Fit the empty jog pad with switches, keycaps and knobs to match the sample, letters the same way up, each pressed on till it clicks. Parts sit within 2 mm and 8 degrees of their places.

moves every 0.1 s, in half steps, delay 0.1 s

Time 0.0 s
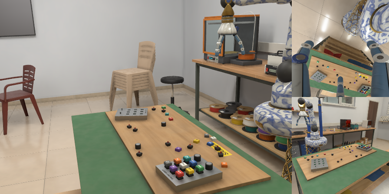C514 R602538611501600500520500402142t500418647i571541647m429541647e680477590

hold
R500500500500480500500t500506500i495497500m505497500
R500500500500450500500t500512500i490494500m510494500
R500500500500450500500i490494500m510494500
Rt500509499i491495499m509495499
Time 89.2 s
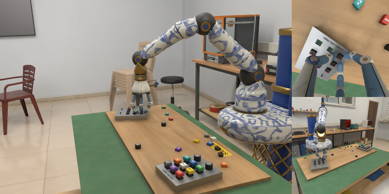C514 R491600574500600500507500400025t500480646i517509646m481511647e563501560

hold
hold
hold
Rt500503500i498500500m503498499
Rt500505500i496499500m505497499
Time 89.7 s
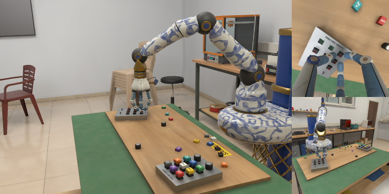C514 R491598574500600500506500400024t500480646i517509646m482511647e563500560

Rm505497500
R500498502t500505500i497498500m504497500
Rt500505500i497498500m504497500
Rt500505500i497498500m505497500
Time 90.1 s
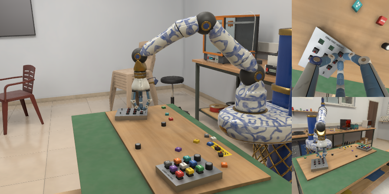C514 R491598575500600500507500400014t500486647i513508646m487508647e563500560

Rt500505500i497498500
Rt500505500i496498500m505498500
Rt500505500i496498500m505497500
Rt500505500i496498500m505497500
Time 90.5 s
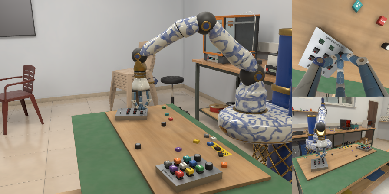C514 R491598575500600500507500400004t500492647i510506646m492505647e563500560

R500502500i496497500
R500512500i496497500
R500522500i499499499m504497498
R498524500t500506497i495497497m508495496
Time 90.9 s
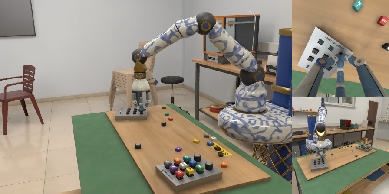C514 R491599575500600500507500400000t500493648i507505648m493504648e563501560

R500522500t500508496i492496495m510494494
R502522500
R502520498
Ri493496496
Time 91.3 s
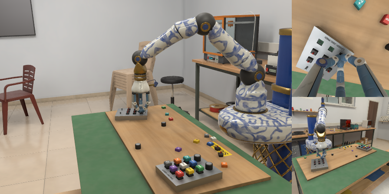C514 R491601575499600500507500400000t500495647i507503646m494503647e562501560

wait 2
R502500498t500504499i496498499m505497498
R505480497t500500499i500501500m500500501
R511462484t500499500i501501500m499501500
R523456469500496500500t500495499i504502500m496502499
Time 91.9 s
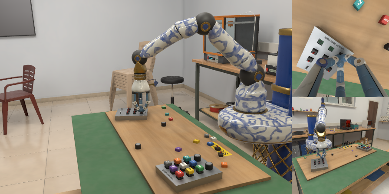C514 R491599574500600500506500400000t500494647i506503646m495503647e563501560

R537470449500494500500t500491499i508505500m492504499
R548488433500492500500t500486499i513508500m488507499e543470471
R559498416500492498500t500488500m489506500
R566500406498490498500i506504500
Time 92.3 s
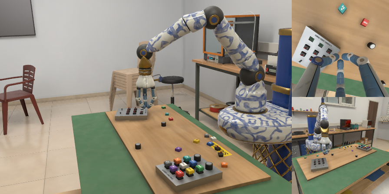C514 R498593564499600500511500401013t500485646i513507646m488507646e571494556

R571500402498490500500
R571500400500490500500
R571500400500490498500
R571500400498488498500
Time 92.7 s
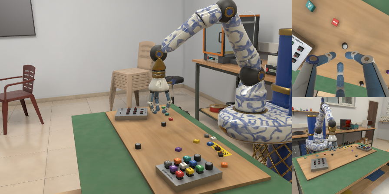C514 R513593544499600500518500402028t500478647i519511646m481511646e583488551

R569500400498488498500
R571500400500490498500
R571500400500490498500e536494476
R571500402498490500500e533496475
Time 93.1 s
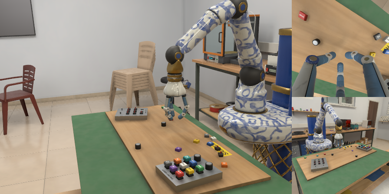C514 R529593523500600500526501403028t500478647i519511646m481511646e592485548

R569500400498488500500e528498476
R569500400498488498500e523502473
R571504400498490498500
R571512402498490500500
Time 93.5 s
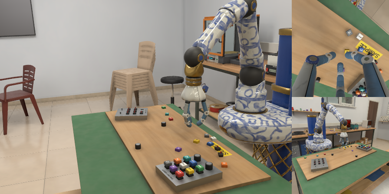C514 R544593502500600500534500406028t500478647i519511646m481511646e599484542

R561522415498490500500
R548532431500492498500
R535530451
R524522467498496500500
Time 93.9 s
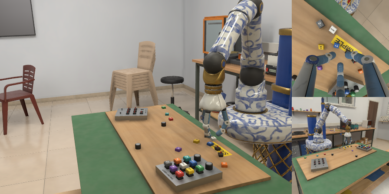C514 R558597484500600501540501408028t500478647i519511646m481511646e601487534

R513512484
hold
hold
hold
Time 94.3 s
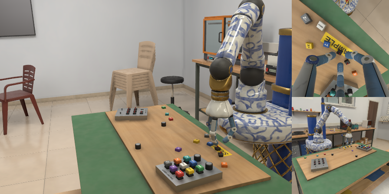C514 R561601480500600500541500409028t500478647i519511646m481511646e601489531

hold
R499512504
R501524506
R501530504
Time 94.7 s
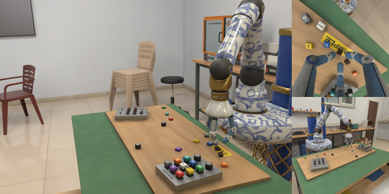C514 R561602480500600500541500409028t500478647i519511646m481511646e601489531

R500528500
R498522500
R500514500
hold
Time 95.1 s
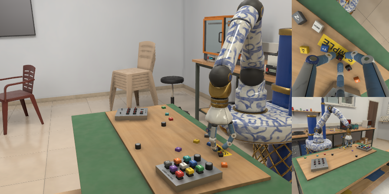C514 R561608480500600500541500409028t500478647i519511646m481511646e599491528

hold
Rt500503500i499499500m502499500
Rt500505500i497498500m504498500
hold
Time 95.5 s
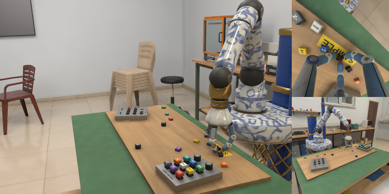C514 R561608480500600500541500409027t500479647i519511646m482511647e599491528

Rt500505500i497498500m504498500
Rt500505500i497498500m504497500
Rt500505500i497498500m504497500
Rt500501500i496498500m505497500
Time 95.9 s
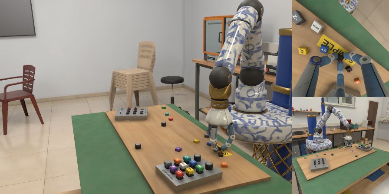C514 R561608480500600500541500409017t500485647i516509646m486508647e599491528

R500502500t500502499i497498499m504498498
Rt500505497i493496496m507496495
Rt500507496i492496495m508496495
hold
hold
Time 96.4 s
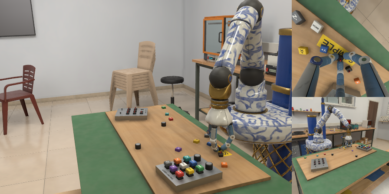C514 R561608480500600500541500409015t500486646i515508646m487507646e599491528

Rt500505498
Ri493496497
hold
R500496500
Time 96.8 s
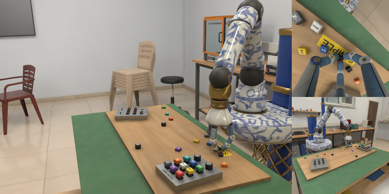C514 R561608480500600500541500409014t500486646i515508646m487507646e599491528

R500480502
R497462504
R489452516500502500500
R478448533500506500500
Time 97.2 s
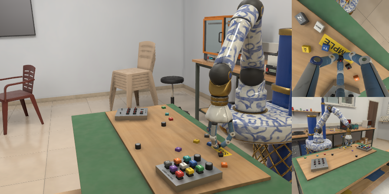C514 R561604481500600500541500409014t500486646i515508646m487507646e600490530

R464450555500508500500
R451458573502508500500
R440476591502510498500e496486538
R432492602500514498500e489492531
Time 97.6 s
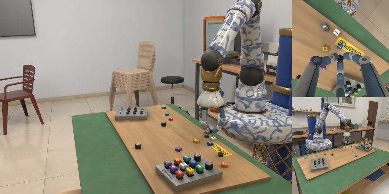C514 R554594491500600499537500407014t500486646i515508646m487507646e601485539

R429500608500514500500
R429500608502514500500
R429500608502514500500
R430500606502514500500
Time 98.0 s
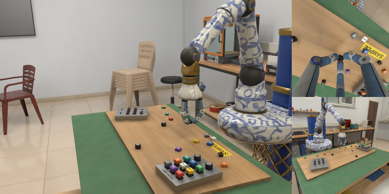C514 R539593513500600499527499404014t500486646i515508646m487507646e597484546

R429500608502514502500
R429500608502512502500
R429500608502514500500
R430500606502514500500
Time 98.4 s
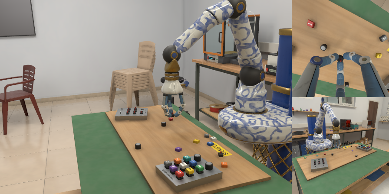C514 R523593536500600499518499402014t500486646i515508646m487507646e589485551

R430498606502514502500e451522514
R429498608502514502500i492497497m508497497
R430500606502514502500
R432502604500512500500
